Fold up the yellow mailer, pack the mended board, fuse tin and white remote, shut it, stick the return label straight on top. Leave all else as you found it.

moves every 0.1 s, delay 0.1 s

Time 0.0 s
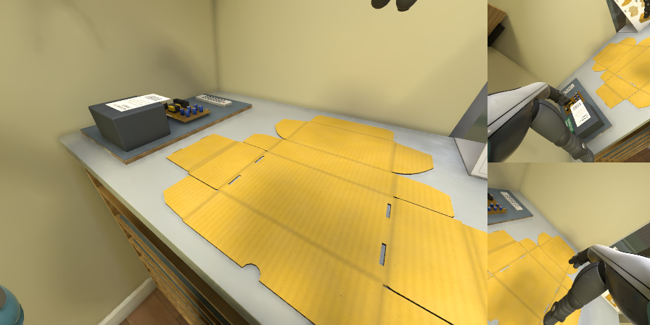C535 R523494285500600500554500584096t515488623i521606624m504606625e562483230 L431481318500600500446500416096t515512623i521394624m504394625e395490262 E533535

hold
B496503499
B487510496
B475519493
B465527491
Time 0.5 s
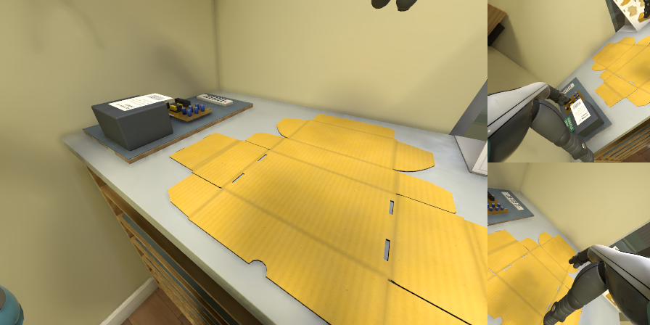C535 R523494285500600500554500584096t515488623i521606624m504606625e563483230 L431481318500600500446500416096t515512623i521394624m504394625e396490262 E533535

B459532489
B458533488
B460531488
B467526490
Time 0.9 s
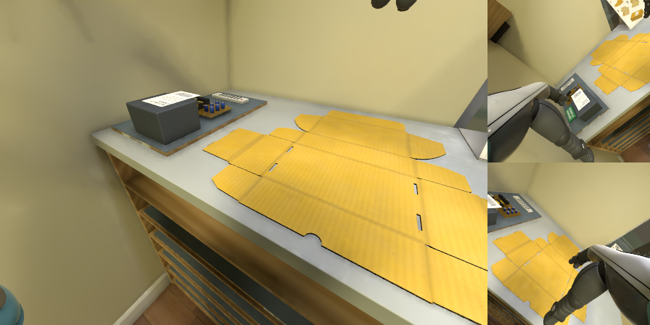C535 R523494285500600500554500584096t515488623i521606624m504606625e565483231 L431481318500600500446500416096t515512623i521394624m504394625e398490262 E533535

B477518494
B489508497
hold
hold
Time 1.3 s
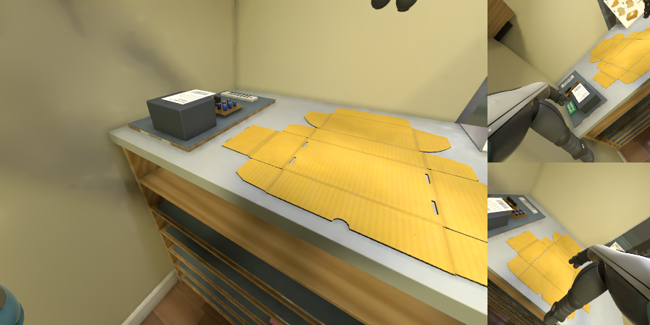C535 R523494285500600500554500584096t515488623i521606624m504606625e562483230 L431481318500600500446500416096t515512623i521394624m504394625e395490262 E533535

hold
hold
hold
hold
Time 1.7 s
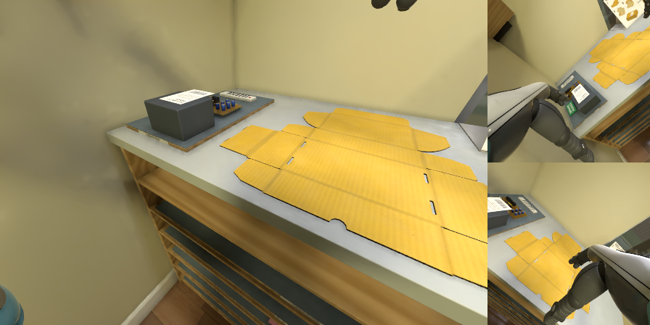C535 R523494285500600500554500584096t515488623i521606624m504606625e562483230 L431481318500600500446500416096t515512623i521394624m504394625e395490262 E533535

R500499500 L500499500
R499496499e499496499 L499496499e498498502
R499491498e498491497 L499491498e496494503
R498485498e497486495 L498486498e495489502
R499481498501500500500e496482494 L499481498501500499500e495483501
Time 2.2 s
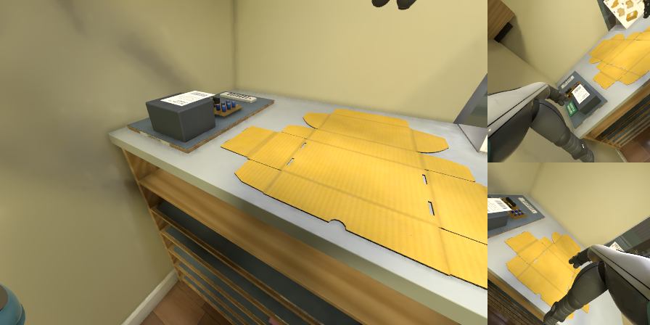C535 R523494285500600500554500584096t515488623i521606624m504606625e562483230 L431481318500600500446500416096t515512623i521394624m504394625e395490263 E533535

R499477499e494480493 L499477499e497479500
R500473499e491478493 L499473499e501475501
R500474500e491479493 L500474499e501475500
R500477500e493480494 L500478499e499477499
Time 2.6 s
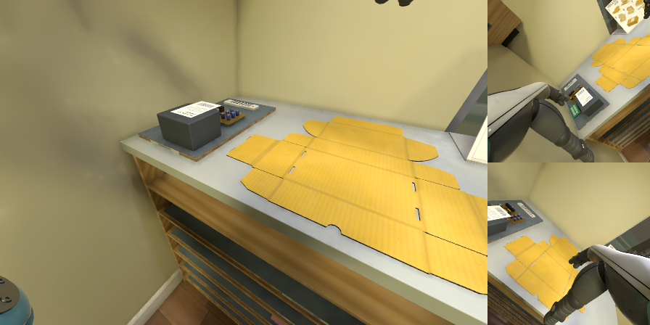C535 R525493289500600501554499584096t515488623i521606624m504606625e562483231 L433480321501600501446501416096t515512623i521394624m504394625e397490268 E533535

R500481500500500499500e495481494 L500481500e497479498
R500481500e495480494 L500481501e497479498
R500479500e495480494 L500479500e498478498
R501500500e499499499 L502499501
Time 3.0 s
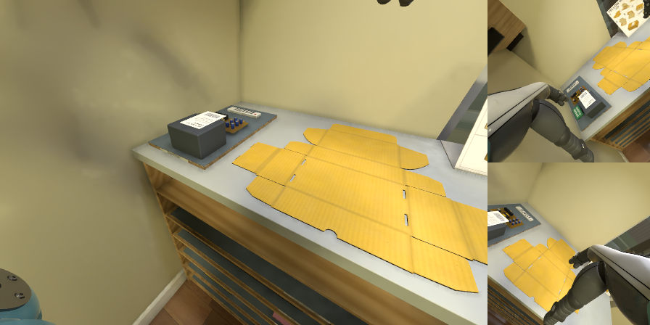C535 R528493293501600500554499584096t515488623i521606624m504606625e563484233 L436481325500600500446500416096t515512623i521394624m504394625e399490272 E533535

R495493492 L500499500500500500500
hold
hold
L500499499
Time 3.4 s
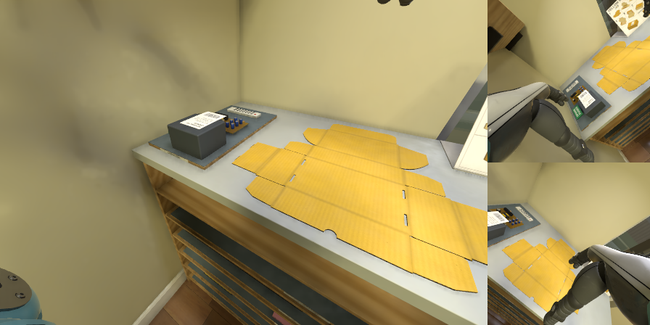C535 R528493293501600501554499584096t515488623i521606624m504606625e562484232 L436481325500600500446500416096t515512623i521394624m504394625e399490271 E533535

L500501499500500500500
L499505499
L499508500
L500508501
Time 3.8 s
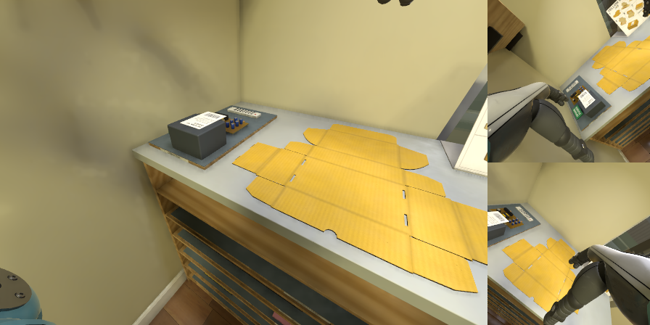C535 R528493293501600501554499584096t515488623i521606624m504606625e562484233 L436481325500600501446501416096t515512623i521394624m504394625e398491271 E533535

hold
hold
hold
hold
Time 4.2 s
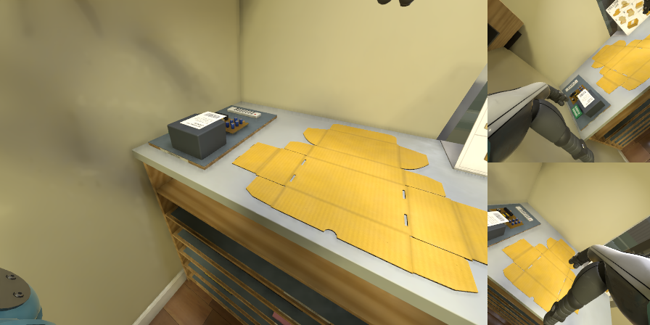C535 R528493293501600501554499584096t515488623i521606624m504606625e562484233 L436483325500600501446501416096t515512623i521394624m504394625e397492271 E533535

L508509500t500498501i500502501m500502500
L518519501t500495501i500503501
L527527503t500498501i500502501
L533530507499500500500t500495501i500506501m500505500
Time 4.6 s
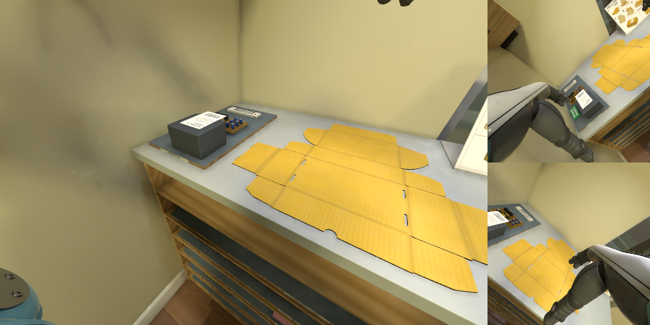C535 R528493293501600501554499584096t515488623i521606624m504606625e562484233 L441489326500600501446500416096t515509624i521396625m504395625e395494272 E533535

L537529511t500495500i500505500m500505500
L538526515498500501500t500494500i500505500m500505500
L539524517t500495500i500503499m500505500
L539524518498500501500t500495500i500502498m500505500
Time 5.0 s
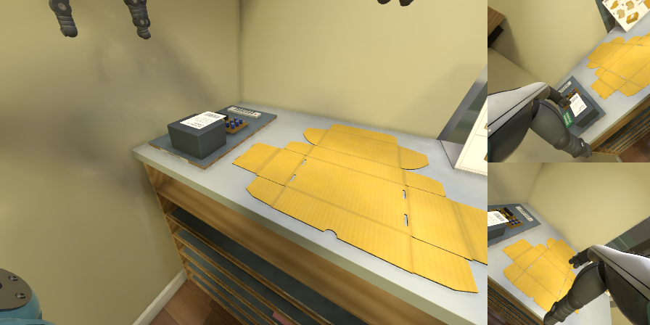C535 R528493293501600501554499584096t515488623i521606624m504606625e562484232 L456501331498600498446498416085t516503624i521406628m504401625e396494275 E533535

L539524518t500494500m500505500
L539524518498500500500t500495500i500505498m500505500
L539524518t500495500i500503500m500505500
L539524518499500501500t500495500i500505500m500507500e523496524
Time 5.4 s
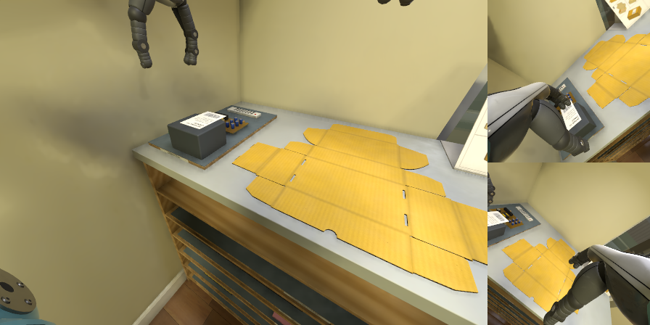C535 R528493293501600501554499584096t515488623i521606624m504606625e562484233 L473511339497600495446494416074t516497624i521410625m504407625e404490282 E533535

L538523518499500501500t500495500i500506500m500505500e524501530
L538524519498500500500t500495500i500504500m500507500e526504531
L539524518498500500500t500495500i500505500e528506530
L539524518499500501500t500495500i500505500m500507500e530507529
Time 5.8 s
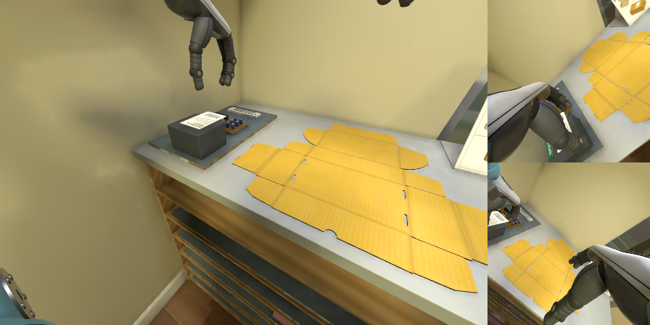C535 R528493293501600501554499584096t515488623i521606624m504606625e562484233 L489521346495600493446491416062t516492624i521416625m504414625e415489293 E533535

L538524518499500501500t500496500e531511530
L538524517499500500500t500494500i500505500m500507500e532514529
L538524518498500500500t500496500i500505500e534515527
L538523517t500494500i500505500m500505500e535517525
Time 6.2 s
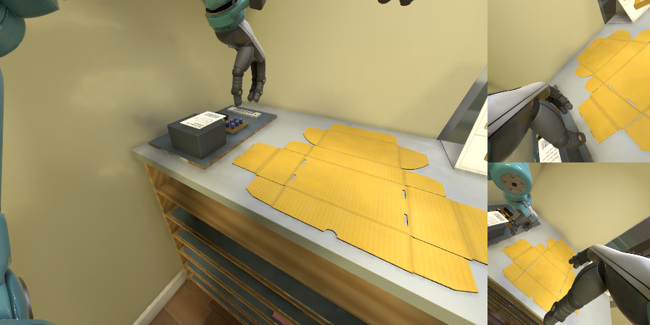C535 R528493293501600501554499584096t515488623i521606624m504606625e562484232 L505531354493599490446488416050t516486624i521421625m504421625e429493306 E533535

L533520514499500501500i500505500m500505500e531519522
L525516512t500496500i500505500m500505500e525515515
L514509507t500496500m500504500
Lt500496500
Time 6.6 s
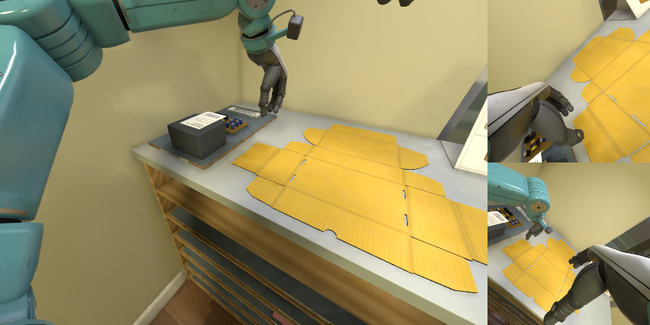C535 R528493293501600501554499584096t515488623i521606624m504606625e562484232 L518539360492599488447486417039t516481624i521427625m504427625e442500315 E533535

Lt500496499i500504499m500502499
Lt500489498i500509498m500504499
Lt500499500i500501500m500501500
R500501500 L500501501t500494499i500503500m500502500
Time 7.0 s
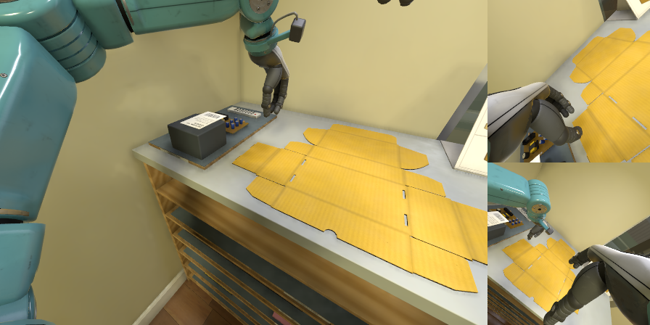C535 R528493293501600501554499584096t515488623i521606624m504606625e562484232 L518540360492599489447486417026t516474623i521434624m504431624e443501315 E533535

R500501500e503498500 Lt499505501i500495501m500498501e500499500
Re504496500 L500501500e500496500
Re505494499 Le500493499
R500501500e506492499 Le500492499
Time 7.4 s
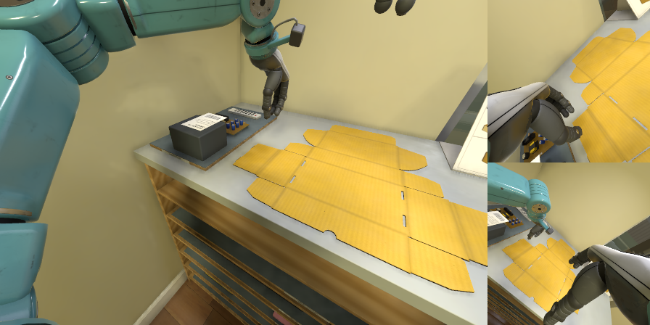C535 R528495294501600501554499584096t515488623i521606624m504606625e563485233 L519542361492599489447487417031t515476624i521430625m504429625e444502316 E533535

Re507491499 Le500491499
R500501501e507490498 Le500490498
Re507489498 L500502500e500488498
Re507488498 Le500487498
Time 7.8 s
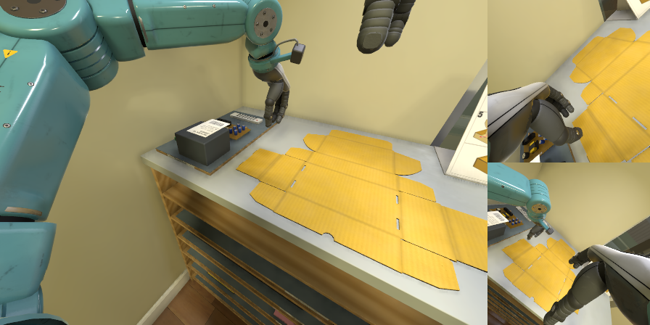C535 R530502297501600501554499584096t515488623i521606624m504606625e568488236 L521548364492599489447486417033t515477624i521430625m504429625e446505319 E533535

Re507487498 Le501487498
Re507487497 L500500500499500500500e501487498
Re506486497 Le501487498
Re506486497 Le500488498
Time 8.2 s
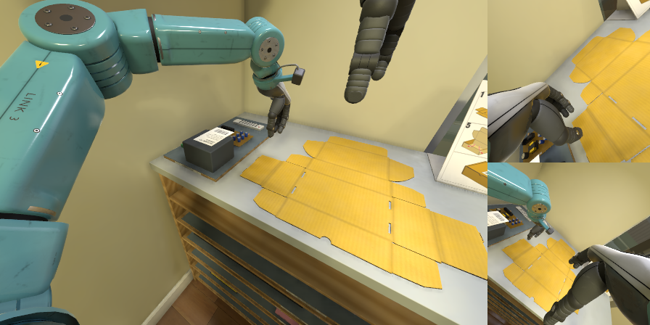C535 R533512301501600501554499584096t515488623i521606624m504606625e573492239 L524558368492599488447486417033t515477624i521430625m504429625e449508322 E533535

Re505486497 Le500489499
Re505487497 Le500491499
Re504487497 Le500492500
R500500500e503488498 Le499493500
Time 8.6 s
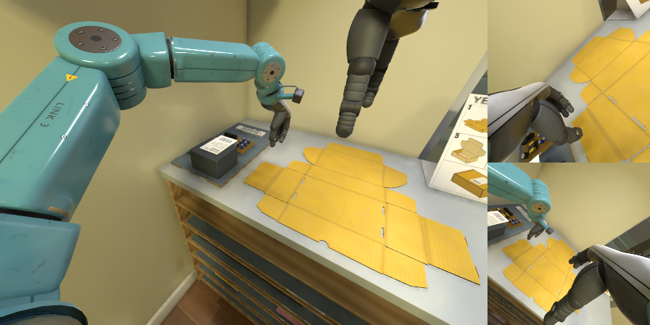C535 R536522305501600501554499584096t515488623i521606624m504606625e578496242 L526568372492599488447485417033t515477624i521430625m504429625e452514325 E533535

Re503489498 L500499500e499494500
R500499500e502490498 Le499495500
Re502491498 Le499496500
Re501493498 Le499497500
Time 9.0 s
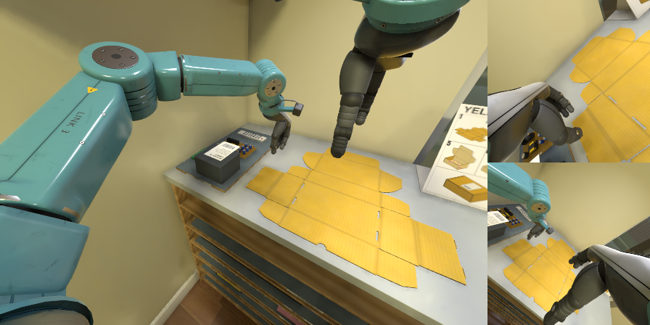C535 R538529308501600501554499584096t515488623i521606624m504606625e581499244 L528576375492599488447486417033t515477624i521430625m504429625e454519328 E533535

R500499499e501494499 L500499500e499497500
R500499499e501496499
hold
hold
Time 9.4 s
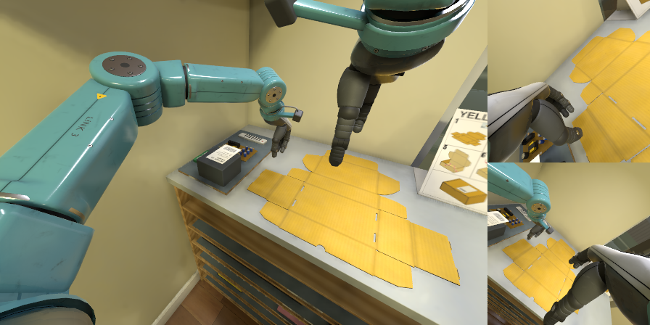C535 R539533309501600501554499584096t515488623i521606624m504606625e583500245 L529579377492599488447486417033t515477624i521430625m504429625e455521330 E533535

hold
hold
hold
hold
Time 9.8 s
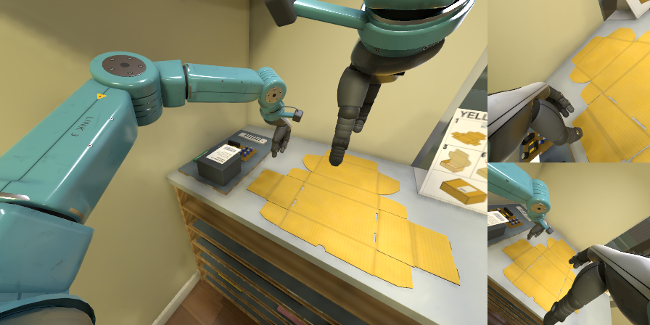C535 R539532309501600501554499584096t515488623i521606624m504606625e582499245 L529579377492599488447486417033t515477624i521430625m504429625e454521329 E533535

B500496500
B500485500
L501499499 B500471500
B500461500
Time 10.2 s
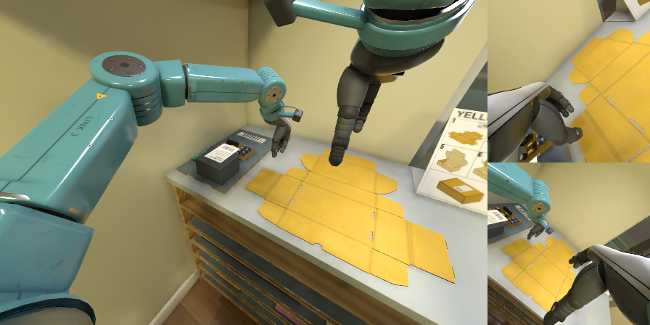C535 R539532309501600500554499584096t515488623i521606624m504606625e582499245 L529579376493599488447486417033t515477624i521430625m504429625e454521330 E533535

B500462500
B500474500
hold
hold
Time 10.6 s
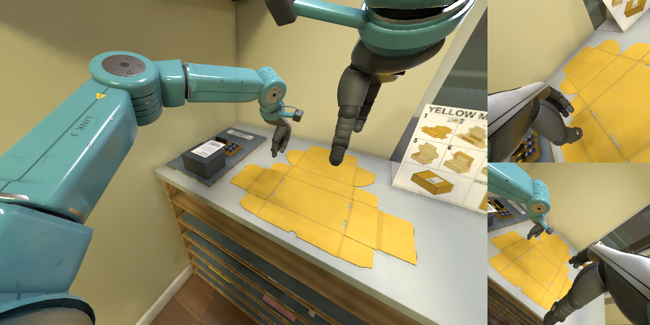C535 R538532309501600501554499584096t515488623i521606624m504606625e581499246 L529579377492599488447486417033t515477624i521430625m504429625e453521330 E533535

hold
hold
hold
hold
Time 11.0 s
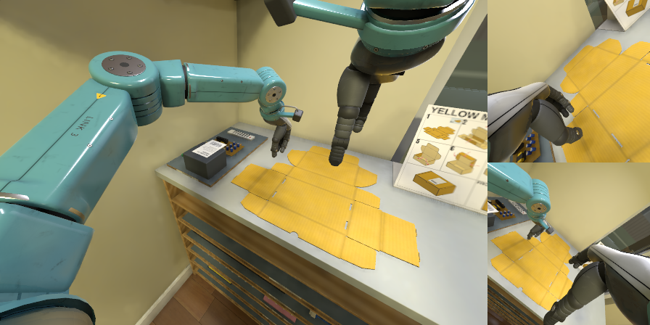C535 R538532309501600501554499584096t515488623i521606624m504606625e582499245 L529579377492599488447486417033t515477624i521430625m504429625e454521330 E533535

hold
hold
R499501500500500502500
R494504500499500506500
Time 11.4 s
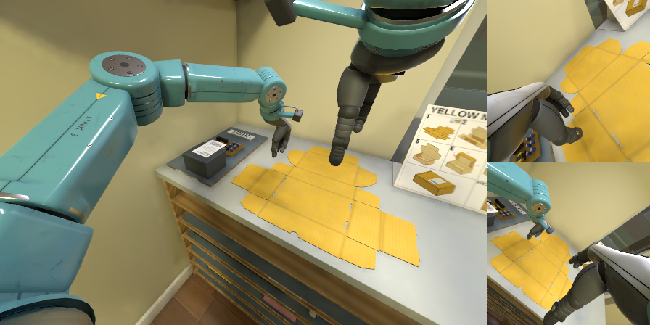C535 R538532309501600501554499584096t515488623i521606624m504606625e582499245 L529579377492599488447486417033t515477624i521430625m504429625e454521329 E533535

R488508500498500511500
R483510500497501516500e506508503
R478511498496502522500e508508502
R472510497494503528500e511513503
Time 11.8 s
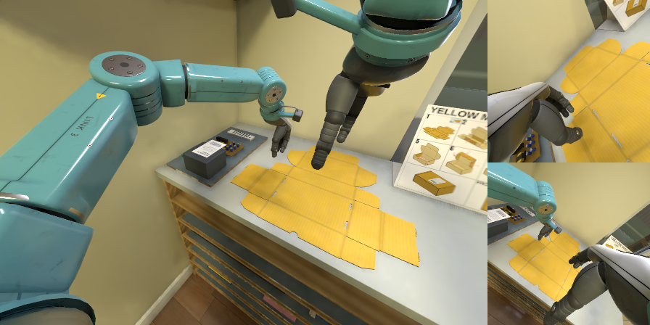C535 R532536309482598497554512583096t515488623i521606624m504606625e584502246 L529579377492599488447486417033t515477624i521430625m504429625e454521329 E533535

R467507496492504533500e512519506
R464503495490506538500e514522506
R462495494486509542500e515524505
R463485493482511547500e516527505
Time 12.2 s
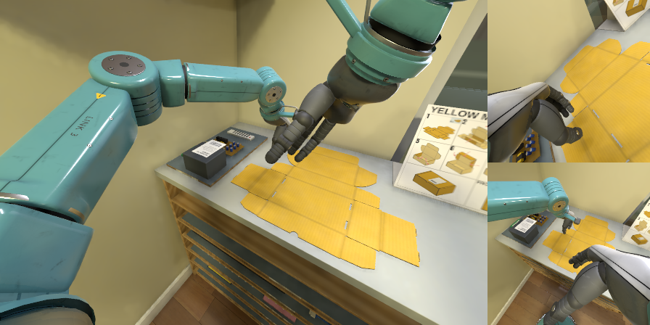C535 R516537306436576489545548575096t515488623i521606624m504606625e589509248 L529579376492599488447486417033t515477624i521430625m504429625e454521329 E533535

R468475495477514551500e518532504
R476464499472516554500e517535504
R488455506466518557500e518538501
R504449514460518559500e517539499
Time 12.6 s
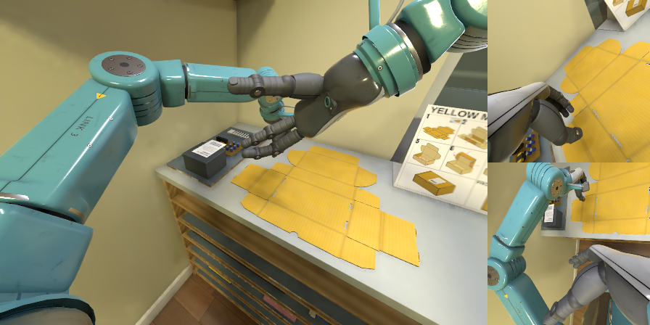C535 R502522305401507492503591542096t515488623i521606624m504606625e596521250 L529579376492599488447486417033t515477624i521430625m504429625e454521329 E533535

R523448523454518561500e517543496
R543455533449516562500e515546495
R561467542445513564500e514548492
R570482548443510563500e511542491
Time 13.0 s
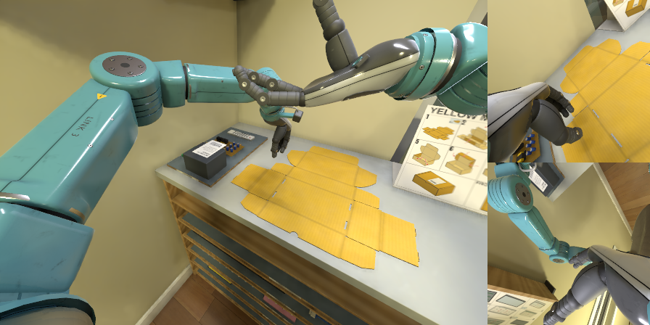C535 R515499318433437539429569488096t515488623i521606624m504606625e602539249 L529579377492599488447486417033t515477624i521430625m504429625e454521330 E533535

R567496547444506560500e506532493
R552505544447502554500e502518496
R532510539451499548500e498504502
R512513534453498542500
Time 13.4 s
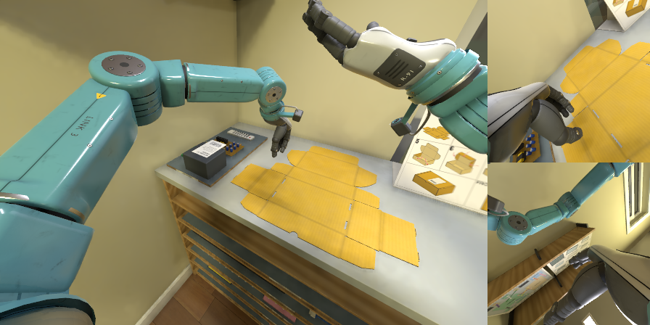C535 R542499340486460590406476475096t515488623i521606624m504606625e605551246 L529579377492599488447486417033t515477624i521430625m504429625e454521329 E533535

R498517529454497536500
R491523524454498534500
R494533521453502532500
R507543519454508529500e492487507
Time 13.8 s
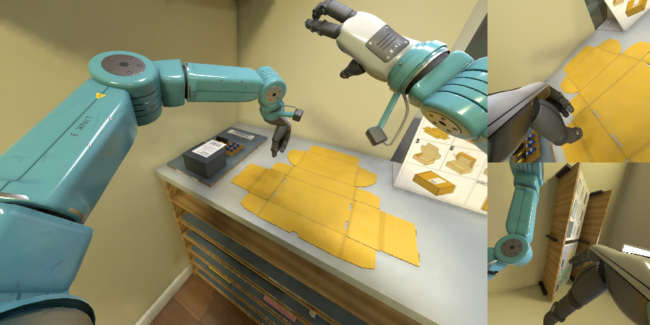C535 R542510352489521597435424510096t515488623i521606624m504606625e603545249 L529579376492599488447486417033t515477624i521430625m504429625e454521329 E533535

R527547516458515524500e495496504
R544549512464521518500e498503502
R556550506468524513500e501508500
R561550500471526511500e502511499
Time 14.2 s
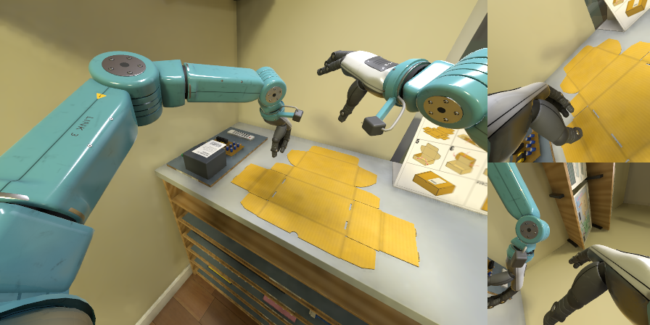C535 R555532357495570572471430566096t515488623i521606624m504606625e601543251 L529579377492599488447486417033t515477624i521430625m504429625e454521329 E533535

R559549494473526509500e502511497
R554547487475524508500e501511498
R548544481476523508500e501511498
R541542478477522508500e501510498
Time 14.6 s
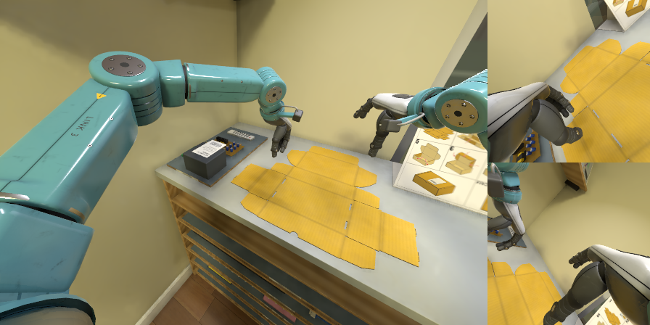C535 R580554353503592539508461592096t515488623i521606624m504606625e602548250 L529579377492599488447486417033t515477624i521430625m504429625e454521329 E533535

R535537476479520507500e501508499
R530532475481517506500e501508499
R524527475483515505500e500507499
R520524476485514504500e500506499
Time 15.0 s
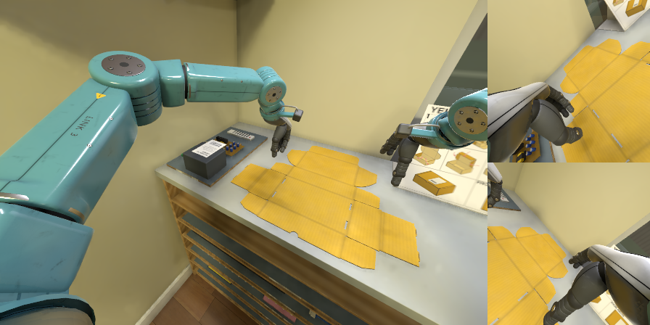C535 R594569341499600510537491593096t515488623i521606624m504606625e602552249 L529579376492599488447486417033t515477624i521430625m504429625e454521329 E533535

R515519479487512504500e500504499
R512516483489509503500e500503500
R508511487491507502500e499502500
R505507490494505502500
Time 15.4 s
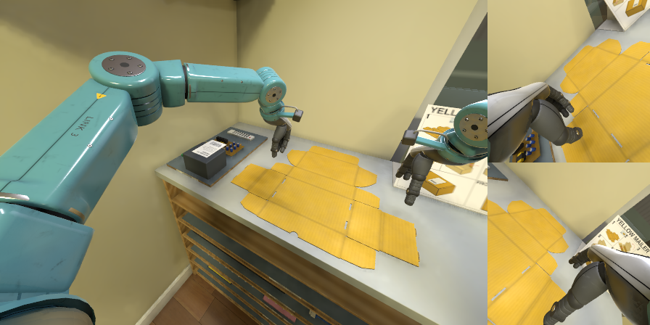C535 R600577332494600492551510585096t515488623i521606624m504606625e602554248 L529579377492599488447486417033t515477624i521430625m504429625e454521329 E533535

R503504494497503501500
hold
hold
hold
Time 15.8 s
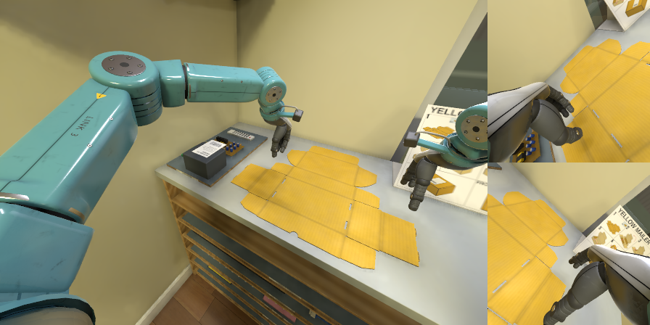C535 R601579330492599489554514583096t515488623i521606624m504606625e603555248 L529579377492599488447486417033t515477624i521430625m504429625e454521329 E533535

hold
L499499501
L495498502500499500500
L490495505501498500500
L484492507501497500500e488492497
L478490509501496500500e486489496
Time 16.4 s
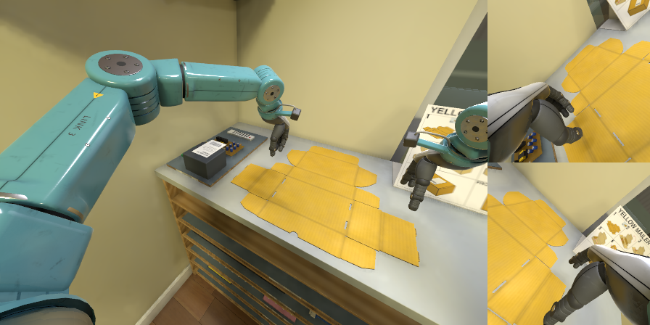C535 R601579330493599489554514583096t515488623i521606624m504606625e603555248 L527578378492599488448486416033t515477624i521430625m504429625e453521329 E533535

L473487510500496499500e480489495
L467486511500495499500e476489494
L462484511500493498500e474486492
L457485510500492498500e471488491
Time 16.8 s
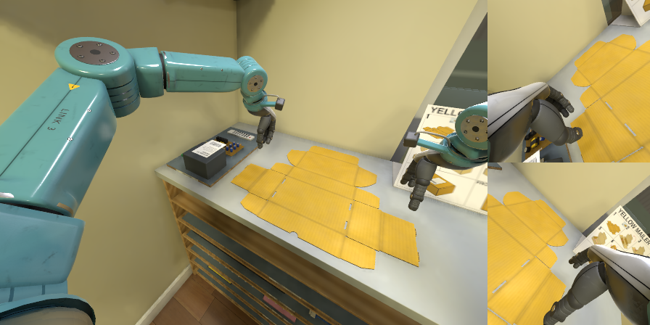C535 R601579330492599489554514583096t515488623i521606624m504606625e603555248 L516573382494599489453488413033t515477624i521430625m504429625e445516327 E533535

L454485508499492497500e467488488
L451488506497491495500e465490486
L449490503496490494500e462493484
L449493498495490492500e460497482
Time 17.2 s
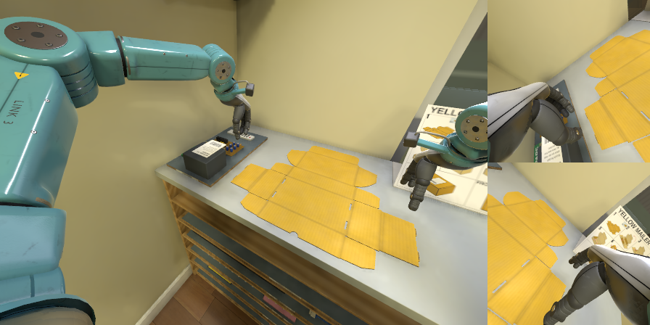C535 R601579330492599489554514583096t515488623i521606624m504606625e603555248 L497566385501599487463488408033t515477624i521430625m504429625e431511322 E533535

L451497494494490490500e459501481
L454503490492491489500e459507480
L461508485491492487500e460512480
L469513481490493484500e461520481
